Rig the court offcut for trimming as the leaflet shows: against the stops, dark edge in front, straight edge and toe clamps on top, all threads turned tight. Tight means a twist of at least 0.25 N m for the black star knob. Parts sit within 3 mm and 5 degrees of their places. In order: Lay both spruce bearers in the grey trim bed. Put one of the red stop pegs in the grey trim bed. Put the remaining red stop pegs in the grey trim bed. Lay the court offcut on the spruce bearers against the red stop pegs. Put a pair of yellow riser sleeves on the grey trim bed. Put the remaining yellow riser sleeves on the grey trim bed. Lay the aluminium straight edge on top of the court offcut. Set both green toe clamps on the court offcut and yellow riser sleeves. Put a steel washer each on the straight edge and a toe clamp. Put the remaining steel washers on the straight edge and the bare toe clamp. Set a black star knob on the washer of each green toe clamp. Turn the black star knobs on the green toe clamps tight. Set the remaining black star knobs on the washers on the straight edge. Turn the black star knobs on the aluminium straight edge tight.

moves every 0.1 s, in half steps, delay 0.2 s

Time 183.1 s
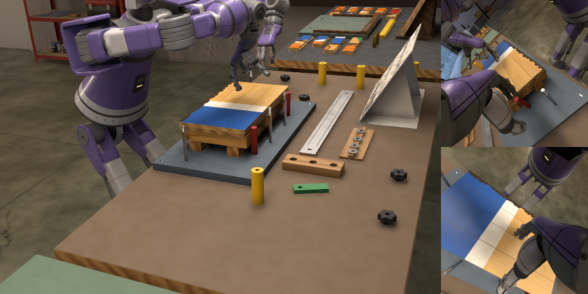C525 R520632658543588478422548539096t515488623i524605624m506607625r490540566e464580614 L538636720510599500551495586054t514488624i524419625m507418625r490460566e496591790

B515527500
L498498500 B513523501
B510519501
B508515500
B505509500
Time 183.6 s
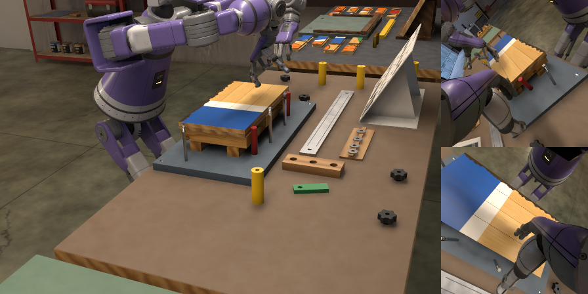C525 R536632664543588478422548539096t515488623i524605624m506607625r490540566e481580620 L554636727510599500551495586054t514488624i524419625m507418625r490460566e512591797

B503504500
hold
hold
hold
hold
